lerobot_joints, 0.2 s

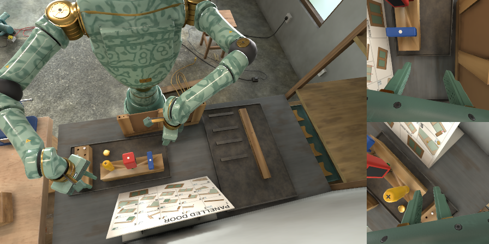R joints 79 48 -72 79 -120 93 -52, 575 -283 220, 18 27 -95, 80 -59 -2, 22. L joints 106 16 -108 89 -98 81 -63, 473 20 234, -1 -14 -99, -95 32 -3, 60. Torso joints 395. Base. Camera 741 -69 961, -38 22 -90, 28 95 11
{"right_j1.pos": 79.0, "right_j2.pos": 47.9, "right_j3.pos": -72.1, "right_j4.pos": 79.3, "right_j5.pos": -120.4, "right_j6.pos": 92.7, "right_j7.pos": -52.4, "right_grip.pos": 20, "left_j1.pos": 106.2, "left_j2.pos": 16.1, "left_j3.pos": -108.4, "left_j4.pos": 89.2, "left_j5.pos": -97.6, "left_j6.pos": 80.6, "left_j7.pos": -63.4, "left_grip.pos": 55, "t1.pos": 394.9, "forward.pos": 0.0, "left.pos": 0.0, "turn_left.pos": 0.0}

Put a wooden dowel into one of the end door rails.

{"right_j1.pos": 66.4, "right_j2.pos": 56.7, "right_j3.pos": -63.9, "right_j4.pos": 82.0, "right_j5.pos": -110.0, "right_j6.pos": 77.7, "right_j7.pos": -58.5, "right_grip.pos": 20, "left_j1.pos": 104.4, "left_j2.pos": 26.5, "left_j3.pos": -109.9, "left_j4.pos": 95.0, "left_j5.pos": -100.4, "left_j6.pos": 76.8, "left_j7.pos": -52.2, "left_grip.pos": 55, "t1.pos": 395.0, "forward.pos": -0.1, "left.pos": 0.0, "turn_left.pos": 0.0}
